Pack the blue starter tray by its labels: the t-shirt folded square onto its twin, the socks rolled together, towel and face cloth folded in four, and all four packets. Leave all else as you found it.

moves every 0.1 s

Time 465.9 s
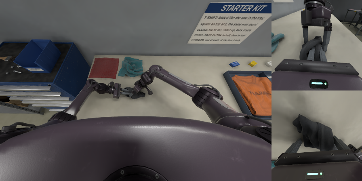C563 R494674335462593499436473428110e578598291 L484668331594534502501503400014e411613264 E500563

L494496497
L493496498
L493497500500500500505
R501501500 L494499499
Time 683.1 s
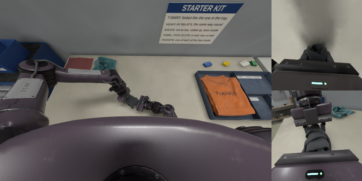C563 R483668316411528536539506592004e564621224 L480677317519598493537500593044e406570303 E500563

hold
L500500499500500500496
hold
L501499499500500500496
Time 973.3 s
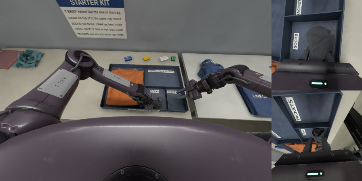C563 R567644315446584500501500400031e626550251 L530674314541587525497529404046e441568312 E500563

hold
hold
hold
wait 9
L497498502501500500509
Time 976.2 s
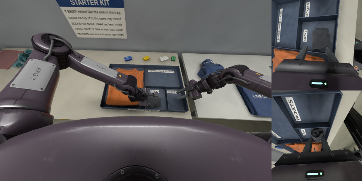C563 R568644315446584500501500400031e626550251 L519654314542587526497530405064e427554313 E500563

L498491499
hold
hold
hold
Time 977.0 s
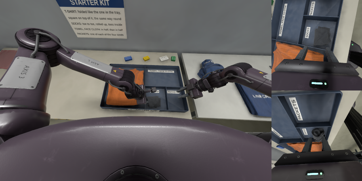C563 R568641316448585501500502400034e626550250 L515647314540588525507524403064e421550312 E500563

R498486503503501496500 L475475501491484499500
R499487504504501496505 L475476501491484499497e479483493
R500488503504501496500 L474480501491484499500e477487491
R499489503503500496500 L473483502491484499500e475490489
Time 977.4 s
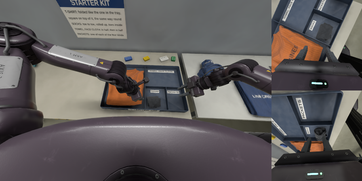C563 R568636318454589507499508400039e627550247 L503637315535591521534509406064e411544309 E500563

R499491504502501496500 L472487502492484499500
R498492503502501497500 L471490502494484498500
R498493503502500497500 L471491502495483498500
R498493503502500498505 L470492502495483498496
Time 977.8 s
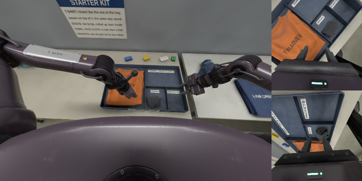C563 R567632320458590510499511401039e627549247 L490632316533592521556499417057e399542302 E500563

R497493503502501498500 L469493502495483497500
R497493503502501497500 L469494503495482497500
R496493503502500497500 L468494504496482498500
R495494503502500498500 L467495504496483498500
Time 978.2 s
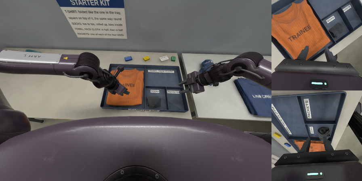C563 R567630321461591513498514401044e627549248 L479630318531592523574492433057e387542293 E500563

R495494503501500498500 L466495504495483497500e475498472
R495494503501501497503 L466495504495483497497
R494495504502501497500 L465496505495483498500
R494496503502500498500 L464497505495483498500
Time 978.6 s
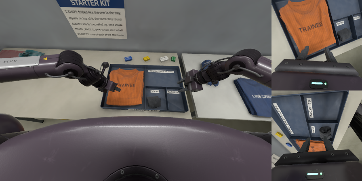C563 R565628323465592515498516401047e627548250 L464628320529593524588484456057e377542280 E500563

R494496503502500498500 L464496506496483498500
R493496503502501497500 L463497506496482498500
R493497503 L463498506495482497500
R493498503501500498503 L463498506496483497497
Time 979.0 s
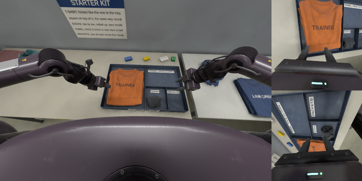C563 R562627325468593518498518402047e627548253 L448627323526593525596478482054e370545266 E500563

R494499502501500498500 L469499505497487498500
R496499501501500498500 L478499503497491499500
L489500501498495500500
L497499500
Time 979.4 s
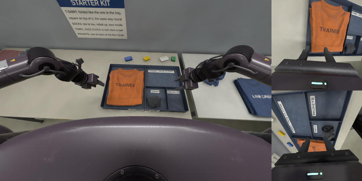C563 R560627326470594519498519402050e627548256 L438627325524594524597475498051e368546259 E500563

hold
hold
L500500499
hold
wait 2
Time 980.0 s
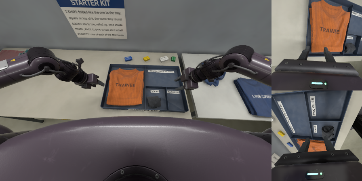C563 R560627326470594519498519402050e626548256 L438627325524594524597476498051e368546259 E500563

B500501500
B501504500
B501508500
B502512500
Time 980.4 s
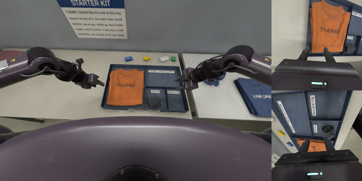C563 R560627326470594519498519402050e625548256 L437627325524594524597476498051e367546259 E500563

B502516500
B503520500
B503524500
B504527500
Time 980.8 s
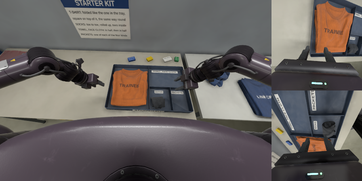C563 R560627326470594519498519402050e626548256 L438627325524594524597476498051e367546259 E500563

B505530500
B506534500
B506538499
B506542499
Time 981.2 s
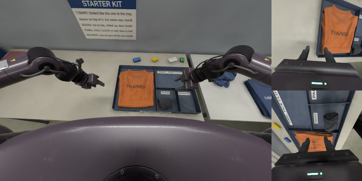C563 R560627326470594519498519402050e626548256 L438627325524594524597476498051e367546259 E500563

B506545500
B507547500
B508550500
B508553500
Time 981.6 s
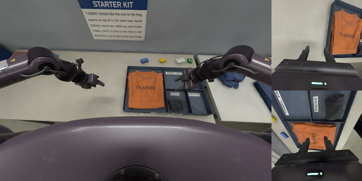C563 R560627326470594519498519402050e626548256 L438627325524594524597476498051e367546259 E500563

B508556499
B509558499
B509559500
B509561500
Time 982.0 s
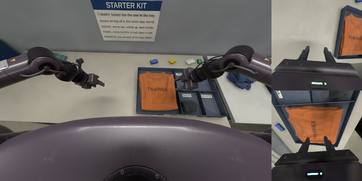C563 R560627326470594519498519402050e623548256 L438627325524594524597476498051e364546259 E500563

B509564500
B510565499
B510566499
B510567500
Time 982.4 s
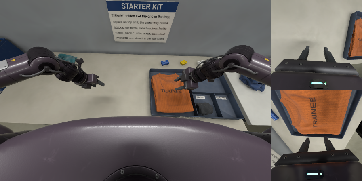C563 R560627326470594519498519402050e626548256 L438627325524594524597476498051e368546259 E500563

B510569500
B511569500
R499499499 B511569499
B510569499
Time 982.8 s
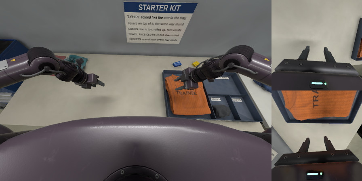C563 R560627326470594519498519402050e626548256 L438627325524594524597476498051e368546259 E500563

B510569499
B510568500
B510568500
B510567500
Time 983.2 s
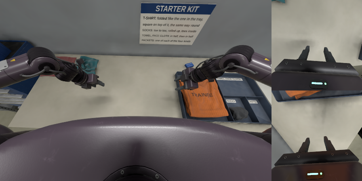C563 R560627326470594519498519402050e623548256 L438627325524594524597476498051e364546259 E500563

B510566499
B510564499
B510563500
B509562500
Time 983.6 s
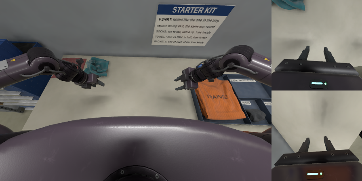C563 R560627326470594519498519402050e626548256 L438627325524594524597476498051e368546259 E500563

B509559500
B508557499
B508555500
B508552500
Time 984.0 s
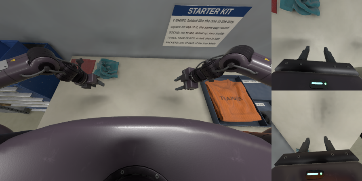C563 R560627326470594519498519402050e627548256 L438627325524594524597476498051e368546259 E500563

B508549500
B507547499
B506544499
B506541500
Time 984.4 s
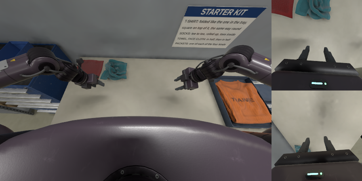C563 R560627326470594519498519402050e627547256 L438627325524594524597476498051e368546258 E500563

B506537500
B505533500
B504530500
B504526500
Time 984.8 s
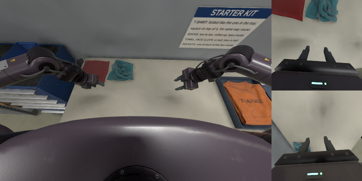C563 R561627326471594519498519402050e627547256 L438627325524594524597476498051e368546258 E500563

B504523499
B503519500
B502515500
B501510500
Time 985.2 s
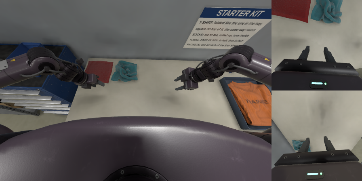C563 R561627326471594519498519402050e627548256 L438627325524594524597475498051e368546258 E500563

B501507500
hold
hold
hold
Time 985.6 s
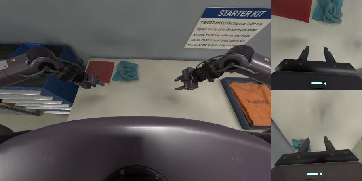C563 R560627326470594519498519402050e627548256 L438627325524594524597476498051e368546259 E500563

R497502502 L501501502499496500500
R491504505500500499500 L500503505498492499500
R485506510 L500506510498488498500
R481508514500500498500 L500508513497485498500
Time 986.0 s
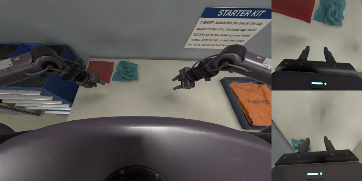C563 R558628328471594519499519402050e625547262 L438628327523594525597475506051e368546262 E500563

R480509514 L500508514496484498500
R481509514499500498500 L500507513496483498500
R481508513 L501507512497483498500
R481508513500500499500 L501507513497483498500
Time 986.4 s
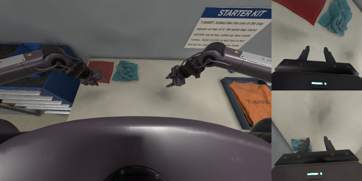C563 R548633335474595517499518402050e620547275 L438632333519595525590473535051e371546269 E500563

R481508513500500498500 L500508513497483498500
R481508514 L500508513496484498500
R481508514500500499500 L501508513496484498500
R481509514500500498500e480500526 L501508513497483498500e511499519
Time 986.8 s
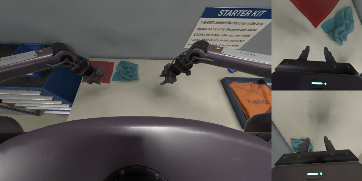C563 R540637342476596517500517402050e613548286 L438636340516596523577473558051e375547276 E500563

R481509513e478500526 L501507514497483498500
R481508514500499499500 L501507513497483498500
R481509513500500499500 L501507512496483498500
R481508514500500498497 L500507513496484498496
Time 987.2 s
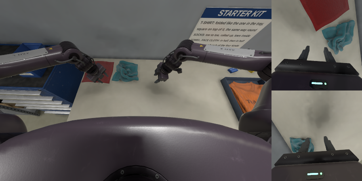C563 R531642348478596516500517401050e603549296 L439640346513597522558474577051e379547282 E500563

R481508514 L500508513497484498500
R481508514500500498500 L501508513497483498500
R481509513500500498500 L502507513497483498500
R481509513 L501507513496483498500
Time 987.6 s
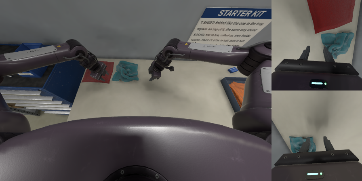C563 R523646354481597516501516401047e593551303 L439644352511597520536477590047e383550288 E500563

R481509514499500499500 L501508513496483498500
R481508514499500498500 L501507514497484498500
R481508513 L501508513497484498500
R483508513500500498500 L501507512497484498500
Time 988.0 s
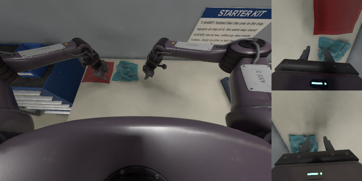C563 R514650361483597514502515401047e581554309 L439648359510598517511482598047e388553293 E500563

R486506510 L501505510497487498500
R490504507 L501503507498491499500
R496502503 L501501502499495500500
hold
